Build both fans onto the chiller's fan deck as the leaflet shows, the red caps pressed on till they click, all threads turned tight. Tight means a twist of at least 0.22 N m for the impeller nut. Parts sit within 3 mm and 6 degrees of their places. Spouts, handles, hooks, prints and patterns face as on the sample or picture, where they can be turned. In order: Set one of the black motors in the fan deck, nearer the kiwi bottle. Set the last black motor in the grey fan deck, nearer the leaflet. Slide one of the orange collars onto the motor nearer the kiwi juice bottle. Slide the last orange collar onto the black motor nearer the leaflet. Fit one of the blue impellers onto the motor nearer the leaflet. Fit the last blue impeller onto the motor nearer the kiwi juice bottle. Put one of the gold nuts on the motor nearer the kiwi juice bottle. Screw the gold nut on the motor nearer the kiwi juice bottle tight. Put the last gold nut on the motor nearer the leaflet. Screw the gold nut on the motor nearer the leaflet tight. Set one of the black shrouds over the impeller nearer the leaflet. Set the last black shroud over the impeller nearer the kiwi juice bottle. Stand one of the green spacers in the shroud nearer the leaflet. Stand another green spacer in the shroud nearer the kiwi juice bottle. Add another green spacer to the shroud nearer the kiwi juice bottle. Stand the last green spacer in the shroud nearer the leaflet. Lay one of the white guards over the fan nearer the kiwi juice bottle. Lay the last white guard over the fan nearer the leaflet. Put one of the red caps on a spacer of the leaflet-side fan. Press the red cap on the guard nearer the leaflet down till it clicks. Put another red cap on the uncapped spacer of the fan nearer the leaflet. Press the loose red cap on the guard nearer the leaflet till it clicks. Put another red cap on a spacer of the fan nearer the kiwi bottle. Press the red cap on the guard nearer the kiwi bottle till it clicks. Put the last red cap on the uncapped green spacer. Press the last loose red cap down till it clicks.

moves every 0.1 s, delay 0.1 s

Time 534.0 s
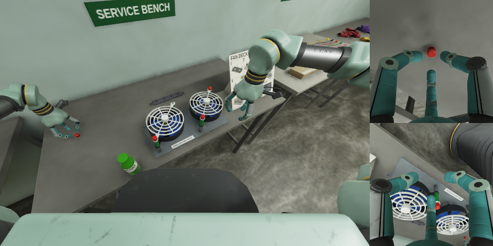C551 R555591336500600500419500441051t500467647i529517647m471516647e614530298 L350632338500600500589500547035t500526647i522487647m478487647e362556271 E500552

L502524499t500488500i490506500m510506500
L502519499m510506500
Lt500497499i496502499m504502499
Lt500494497i492505496m508505496
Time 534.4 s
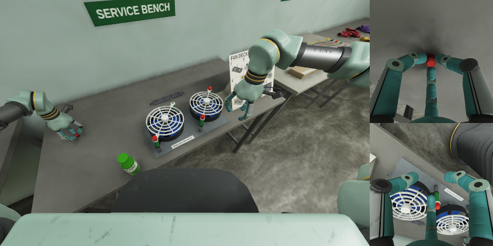C551 R555591336500600500419500441051t500467647i529517647m471516647e614530297 L350638339500600500589500546017t500516647i515492647m485491647e363559272 E500552

Lt500491495i488507493m512507493
Lt500490496
Lm511506495
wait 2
L508491500
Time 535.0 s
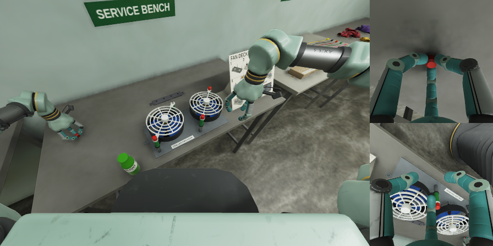C551 R555591336500600500419500441051t500467647i529517647m471516647e614530298 L350639339500600500589500546015t500515646i514492646m486492646e363559272 E500552

L517482502
L534473507501498500500
L549467511501497500500
L562467514500495500500
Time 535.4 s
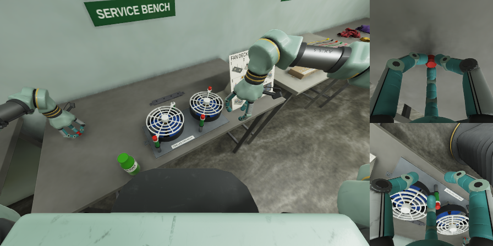C551 R555591336500600500419500441051t500467647i529517647m471516647e614530297 L356634340500600500588500547015t500515646i514492646m486492646e363557271 E500552

L569468516500495500500
L572471516500494500500
L572473517500494500500
L572474517500494500500
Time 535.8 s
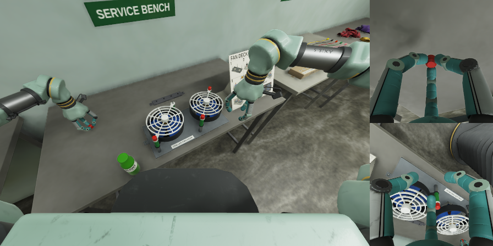C551 R555591336500600500419500441051t500467647i529517647m471516647e614530297 L376625345500600500585500552015t500515646i514492646m486492646e364554275 E500552

L573474517500494500500e522489535
L573475516500494500500e526490538
L573476516500494499500
L573477516500494499500
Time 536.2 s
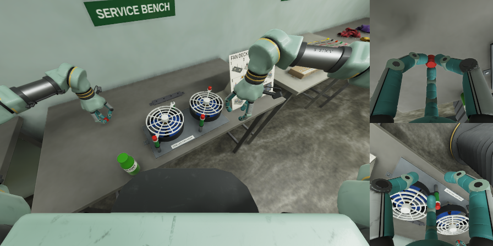C551 R555591336500600500419500441051t500467647i529517647m471516647e614530297 L401617351500600500581500558015t500515646i514492646m486492646e372551287 E500552

L574477517500495499500
L574479516500495500500
L574478517500494500500
L573479517500494500500
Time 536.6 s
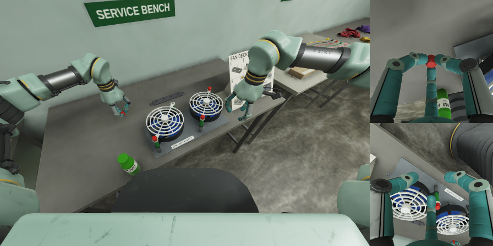C551 R555592336500600500419500441051t500467647i529517647m471516647e614530297 L424611357500600500578500563015t500515646i514492646m486492646e383549299 E500552

L573479517500494500500
L573480517500494500500
L574480517500494500500
L574481516500494500500
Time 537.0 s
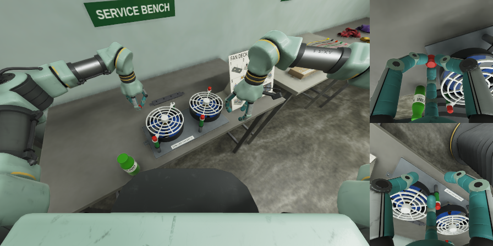C552 R555592336500600500419500441051t500467647i529517647m471516647e614530297 L443606362500600500574500567015t500515646i514492646m486492646e394547307 E500552

L574482516501494500500
L574483517501494499500
L572486516501495499500
L563491514500496499500
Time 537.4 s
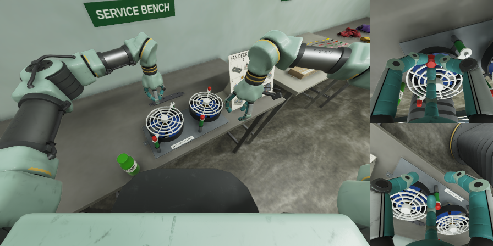C552 R555592336500600500419500441051t500467647i529517647m471516647e613530297 L466601368500600500570500572015t500515646i514492646m486492646e413544317 E500552

L550496510500497500500
L531498506
L516499502
hold
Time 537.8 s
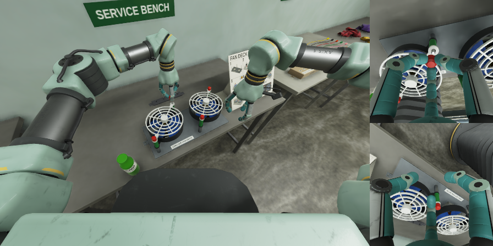C552 R554592336500600500419500441051t500467647i529517647m471516647e613530297 L481599371500600500567500574015t500515646i514492646m486492646e430542321 E500552

hold
hold
hold
hold
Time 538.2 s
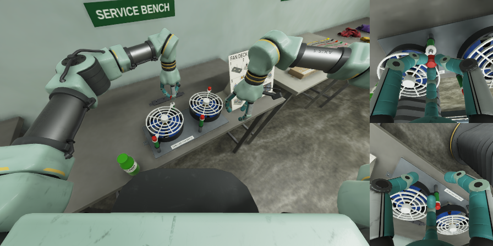C552 R555591336500600500419500441051t500467647i529517647m471516647e613530297 L482599371500600500567500574015t500515646i514492646m486492646e431542322 E500552

hold
L498499498
L497499498
hold
hold
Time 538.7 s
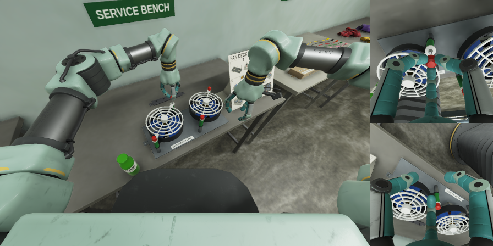C552 R555592336500600500419500441051t500467647i529517647m471516647e613530297 L482599371500600500567500574015t500515646i514492646m486492646e431542321 E500552

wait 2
L499500498
L498502498
L498505498
L498506498499500500500
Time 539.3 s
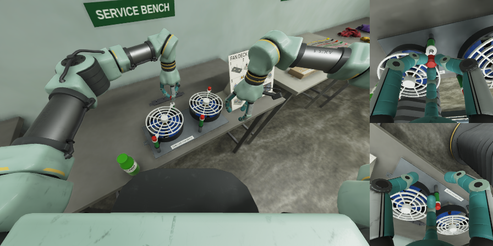C552 R555592336500600500419500441051t500467647i529517647m471516647e613530297 L482600371500600500567500574015t500515646i514492646m486492646e431542321 E500552

L499507498
L499507499
L499507498
L499507498
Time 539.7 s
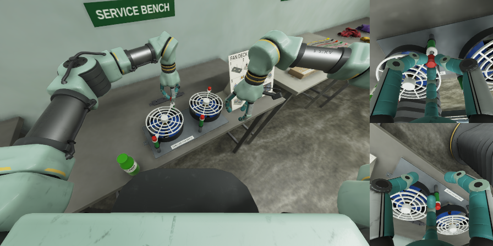C552 R555592336500600500419500441051t500467647i529517647m471516647e613530297 L481602371500600499567501574015t500515646i514492646m486492646e431544322 E500552

L499507498e504510501
L499507499
L499507499
L499506498
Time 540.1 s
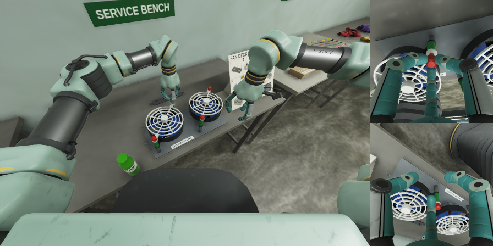C552 R555591336500600500419500441051t500467647i529517647m471516647e613530297 L481605371500600499567501574015t500515646i514492646m486492646e431546322 E500552

L499506498
L499505498
hold
hold
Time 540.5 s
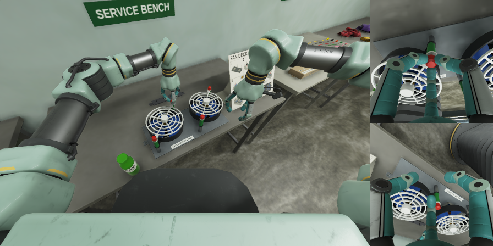C552 R555591336500600500419500441051t500467647i529517647m471516647e613530297 L481607371500600499567501574015t500515646i514492646m486492646e431547322 E500552

Li490507495m511507494
hold
hold
L499500499t500494498i492505497m508505496
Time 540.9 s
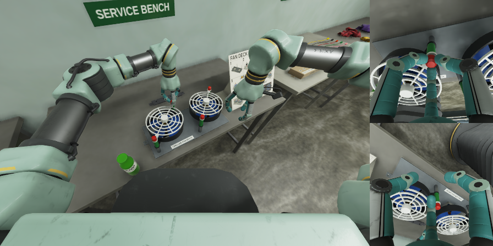C552 R555591336500600500419500441051t500467647i529517647m471516647e613530297 L481607371500600499567501574015t500515646i514493646m486492646e431548322 E500552

Lt500498499i498501499m502501499
L499499499t500501500i501499500m499499500
L499497498t500502500i502499500m498499500
L499492498t500503500i503498500m497499500
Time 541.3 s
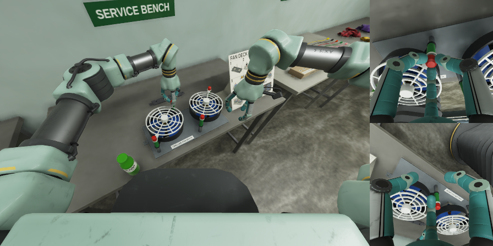C551 R555591336500600500419500441051t500467647i529517647m471516647e613530297 L482607371500600499567501574018t500516646i515492646m485491646e431548322 E500552

L498486498m498499500
L498482498t500502500
L498482497t500497500i496501500m503501500
L499487497i495502500
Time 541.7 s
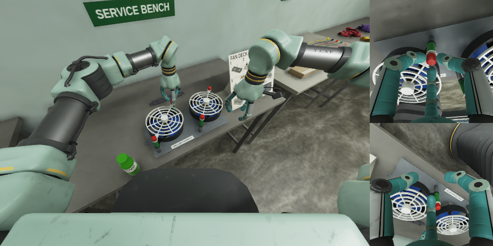C552 R555591336500600500419500441051t500467647i529517647m471516647e613530297 L481604371500600499567501574023t500519646i517490646m483491646e431545321 E500552

L499494498t500496500i496502500
L499500499t500496500i496502500m503502500
L499505499t500496500i496502500m503502500
L499508498t500496500i496502500m503502500
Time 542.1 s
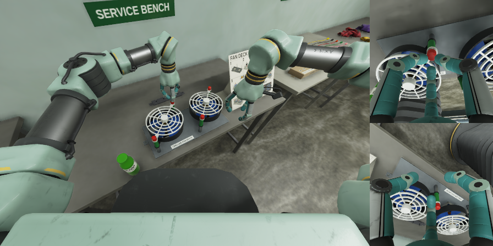C552 R555591336500600500419500441051t500467647i529517647m471516647e613530297 L481602371500600499567501574014t500515646i513492646m486492646e431544322 E500552

L499511498m504502500
L499513498t500494497i491505495m508505496
L499514498t500499500i499501500m502501500
L499514498t500496498i493504496m506503496
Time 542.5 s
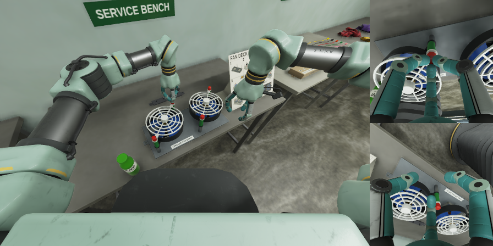C552 R555591336500600500419500441051t500467647i529517647m471516647e613530297 L481605371500600499567501574006t500510646i509494646m490494646e431546322 E500552

L499516498500500500500t500496498i492505496m507504496
L499516498t500497499i493504497m506504497
Lt500497499
hold
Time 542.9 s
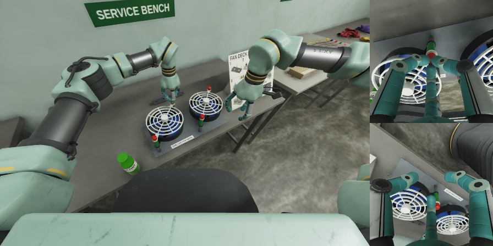C551 R555591337500600500419500441051t500467647i529517647m471516647e613530298 L481605372500600500567500574006t500509645i510494646m490494646e431547323 E500552

hold
L498517498m506504497
hold
L499517498
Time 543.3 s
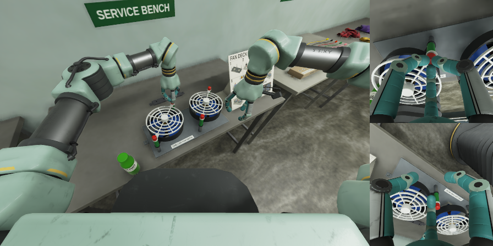C551 R555591337500600500419500441051t500467647i529517647m471516647e613530299 L481606373500600501567499574006t500509645i509493646m490493646e431547323 E500552

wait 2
L499506498
L498494497t500498500i495504498m505503498
L493475494t500499500i498501499m502501499
L487457490t500501500i501499500m499499500
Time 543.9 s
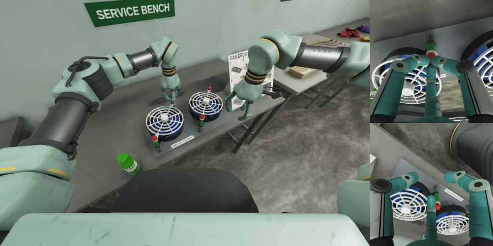C551 R555591337500600500419500441051t500467647i529517647m471516647e613530298 L481604371500600499567501574005t500509645i509494646m491494645e431546322 E500552

L474446482t500503499i504498500m497498500
L464449474501500500500t500513501i512493501m488493501e460473489
L460463471t500522501i518490500m482490501
L464477475t500520502i516491501
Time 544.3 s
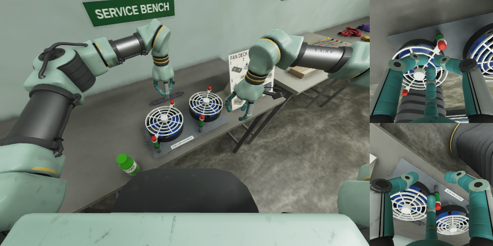C552 R555591336500600500419500441051t500467647i529517647m471516647e613530297 L474591366500600500567500574018t500516645i514491646m485491646e423538320 E500552

L475488484
hold
hold
L499498498500500500500
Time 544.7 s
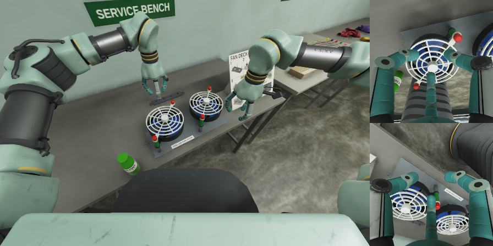C551 R555591336500600500419500441051t500467647i529517647m471516647e614530297 L467587362500600500567500574049t500533647i527483647m472483646e414535317 E500552

Li501500500
hold
L499499498
hold
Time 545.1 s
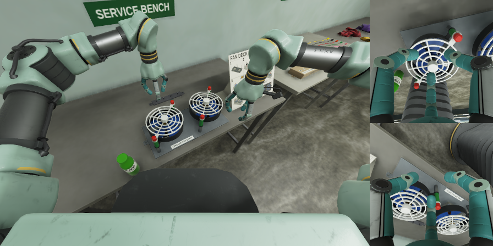C552 R555591336500600500419500441051t500467647i529517647m471516647e613530297 L467587362500600500567500574050t500533647i528483647m472483646e413535316 E500552

hold
hold
hold
hold
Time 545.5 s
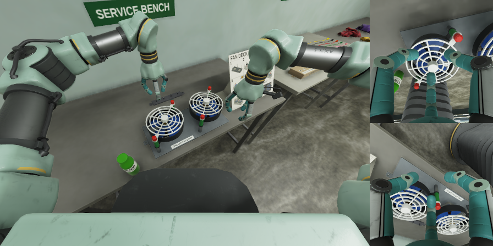C552 R555591336500600500419500441051t500467647i529517647m471516647e613530297 L467587362500600500567500574050t500533647i528483647m472483646e413535316 E500552

hold
hold
hold
hold
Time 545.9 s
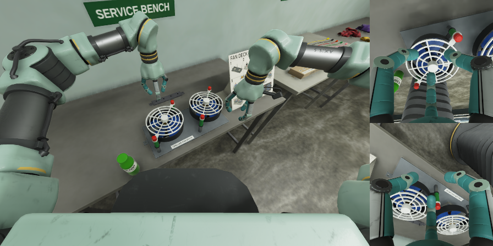C552 R555591336500600500419500441051t500467647i529517647m471516647e613530297 L467587362500600500567500574050t500533647i528483647m472483646e413535316 E500552

hold
hold
hold
hold
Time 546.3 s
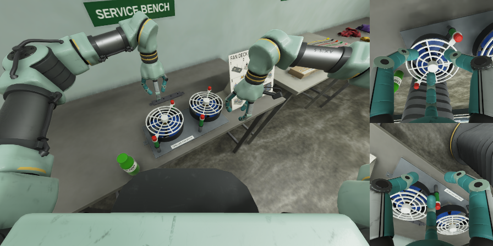C552 R555591336500600500419500441051t500467647i529517647m471516647e613530297 L467587362500600500567500574050t500533647i528483647m472483646e413535316 E500552

done
